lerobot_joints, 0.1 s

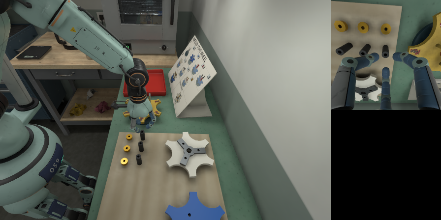R joints -13 25 109 -2 42 -49, 453 105 97, 0 0 -100, 45 89 0, 34, tips 0 -25 146, 22 12 147, -22 12 147. Torso joints 315. Base. Camera 539 -347 631, 2 72 -70, 100 0 3
{"j1.pos": -13.0, "j2.pos": 24.7, "j3.pos": 108.9, "j4.pos": -1.8, "j5.pos": 41.8, "j6.pos": -48.8, "grip.pos": 24, "thumb_x.pos": 0.0, "thumb_y.pos": -24.9, "thumb_z.pos": 146.2, "index_x.pos": 21.8, "index_y.pos": 12.4, "index_z.pos": 146.8, "middle_x.pos": -21.5, "middle_y.pos": 12.3, "middle_z.pos": 146.8, "t1.pos": 314.6, "forward.pos": 0.0, "left.pos": 0.0, "turn_left.pos": 0.0}

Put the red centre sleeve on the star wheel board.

{"j1.pos": -14.8, "j2.pos": 20.7, "j3.pos": 106.2, "j4.pos": -1.7, "j5.pos": 49.0, "j6.pos": -42.1, "grip.pos": 26, "thumb_x.pos": 0.0, "thumb_y.pos": -27.9, "thumb_z.pos": 146.7, "index_x.pos": 24.3, "index_y.pos": 13.8, "index_z.pos": 146.8, "middle_x.pos": -24.0, "middle_y.pos": 13.7, "middle_z.pos": 146.8, "t1.pos": 314.6, "forward.pos": 0.0, "left.pos": 0.0, "turn_left.pos": 0.0}
